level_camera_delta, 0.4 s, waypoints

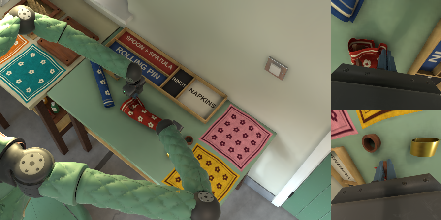R 52 1784 808, 21 94 26, -59 34 -74, 9. L -141 1774 1023, 0 100 1, 65 -1 76, 2. Base. Camera 1809, 0 88 47, 100 0 0

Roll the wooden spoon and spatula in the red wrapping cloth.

R500500500500500500497 L497466497500500500499 B500500500
